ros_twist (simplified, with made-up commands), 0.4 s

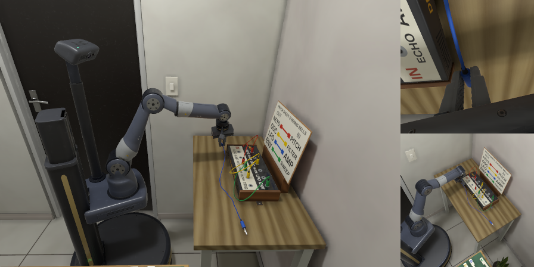R 603 -79 85, 20 22 -95, -95 27 -13, 12. Base. Camera 19 -983 696, 39 80 -46, 90 -43 3

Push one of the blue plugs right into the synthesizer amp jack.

twist: {linear: {x: -0.027, y: -0.011, z: 0.115}, angular: {x: -0.94, y: -0.21, z: 0.59}}
gripper: {position: 0.000}
cmd_vel: {linear: {x: 0.000, y: 0.000}, angular: {z: 0.000}}
